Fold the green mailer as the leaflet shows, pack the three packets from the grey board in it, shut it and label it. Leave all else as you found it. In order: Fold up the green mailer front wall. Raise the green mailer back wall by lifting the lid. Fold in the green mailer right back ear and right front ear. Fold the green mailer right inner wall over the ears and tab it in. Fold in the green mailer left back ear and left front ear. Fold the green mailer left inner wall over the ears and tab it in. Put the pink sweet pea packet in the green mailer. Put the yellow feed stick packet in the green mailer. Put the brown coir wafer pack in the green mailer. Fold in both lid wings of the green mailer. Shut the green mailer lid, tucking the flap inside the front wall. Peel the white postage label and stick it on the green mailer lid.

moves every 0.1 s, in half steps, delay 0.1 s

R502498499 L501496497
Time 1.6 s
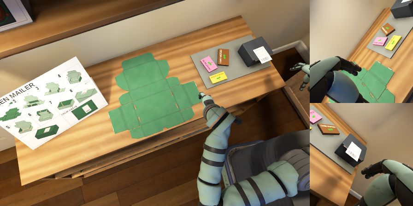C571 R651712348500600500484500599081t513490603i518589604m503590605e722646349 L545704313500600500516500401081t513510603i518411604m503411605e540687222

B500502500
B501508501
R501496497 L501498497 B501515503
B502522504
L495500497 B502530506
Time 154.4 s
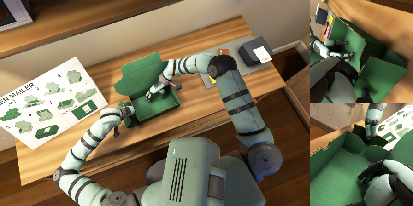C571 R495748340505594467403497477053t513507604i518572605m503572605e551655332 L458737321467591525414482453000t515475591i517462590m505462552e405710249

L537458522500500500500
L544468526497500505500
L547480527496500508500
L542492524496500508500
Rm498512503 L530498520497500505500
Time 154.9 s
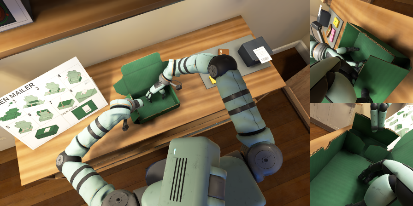C571 R495749340504594467403497477053t513507604i518572605m503573605e551655332 L470729326462590522415475454000t514475591i517461590m505462552e411704264

L503500510499500498500
L479500499504500492500t500492495i503513488e487516473
L456502489508500485500e472528440
L446506484510500480500
Rm498510504 L453508486510500480500
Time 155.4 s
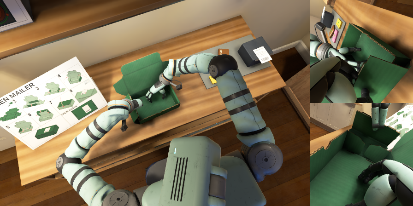C571 R495749340504594467403496477053t513507604i518572605m503573605e551655332 L464729324470592527413485453000t515475591i517462590m505462552e407708255

L466506492508500485500
L482504497
hold
hold
hold
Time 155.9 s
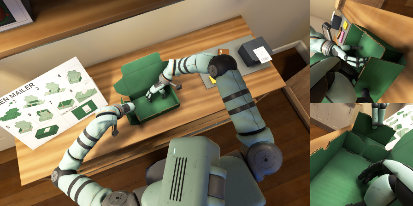C571 R495749340504594467403496477053t513507604i518572605m504572605e551655332 L460730322476593530412493453000t515475591i517463589m505462552e405710248

Lt498493498i502507494
Lt498498504i499500505m500502510
Lt499512512i498477517m499495534
Lt499528513i500455516m497467550
Lt499530509i500456509m498453543
Lt500521502m499456521
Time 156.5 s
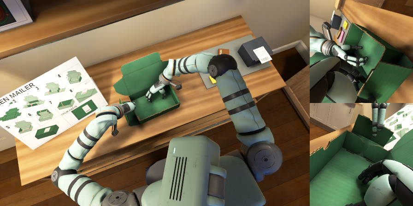C571 R494749340504594467403496477053t513507604i518572605m504572605e551655332 L460730322476593530412493453053t513497605i515425607m504440602e405710248

Rm497511503 Lt500512498i502486497
Lt500507498m500486499
hold
hold
Lt500501500
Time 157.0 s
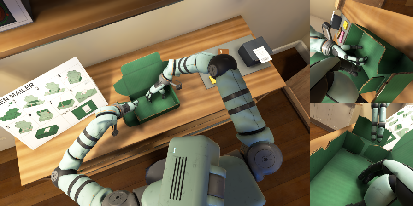C571 R495749340504594467403496477053t513507604i518572605m504572605e551655332 L460730322476592530412493453081t513511603i517411604m503411605e405710248

L496492499503500497500t500490501i500505501m500506500
L489478497508504491500t500488501i500511501m500512500
L477472493513506489500t500488501i500512501m500512500
L460476488515504489500t500493502i500505501m500501500
L436488483515502489500t501481500i500512501m500504500e483510423
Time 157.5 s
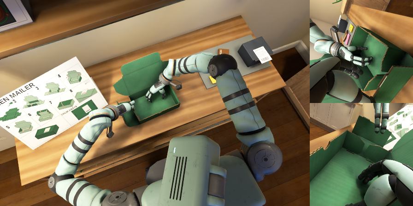C571 R495749340504594467403496477053t513507604i518572605m504573605e551655332 L455725321484591539411503455063t513498606i517422606m503422605e402710239

L410504477516500491500t500507498i500501500m500502500e487514403
L408516477518500492500t500504498e498520404
Rm496510503 L426526486521498493500t500503499i500498499m500502500
L453542498521496493500t501482499i500510500m500507500
L482560510522496491500t502467495i500521498m500512498
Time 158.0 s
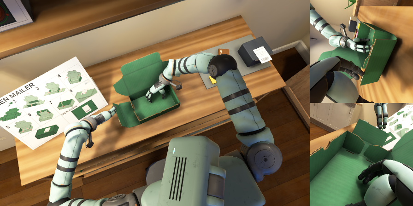C571 R495748340504594467403497477053t513507604i518572605m503572605e551655332 L435732317492582557412521457047t513489605i517431606m503427605e404718217

L510562518518496492500t499504500i500496500m500498500
Rm497510503 L532548521511498494500t499515500i501487499
L541526522507500489500i500485500
L540502519510500480500i500495499
L539488517515500470500e543538503
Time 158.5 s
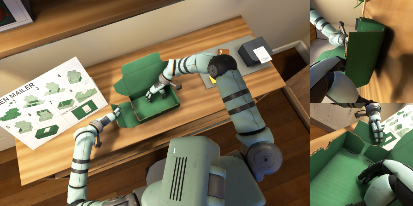C571 R495749340504594467403496477053t513507604i518572605m503572605e551655332 L443740322500576565416535459060t513496605i518423605m503424605e415731216

L544484517516500465500e550542505
L547484521513500468500
Rm498511503 L547488522510500478500
L547492521507500489500t500495500i500506500m500505500
Rm498511504 L544494519501500497500
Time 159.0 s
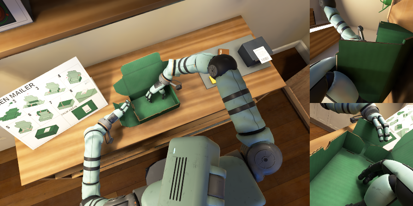C571 R495749340504594467403497477053t513507604i518572605m503572605e551655332 L456737328517565574427559464062t512499604i518425605m503424605e426740219

L542496518497500503500t501499500m500505500
L542500518497500509500t502492501m501500500
L544506517496500514500t502481501i500507500m500502500
L543514515495500518500t503466499i500514499m500506499
L537526515497502522500t506453495i500521497m500511498
